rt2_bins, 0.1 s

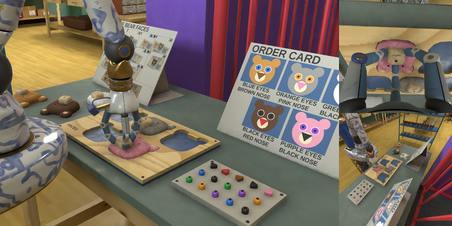R 348 -92 52, 0 0 -100, 47 88 0, 37, tips 0 -26 146, 25 15 146, -21 12 146. Base. Camera -158 -793 488, 64 66 -38, 72 -69 0

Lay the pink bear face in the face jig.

0 128 128 131 128 128 128 216 128 129 127 126 126 126 130 127 126 128 128 128
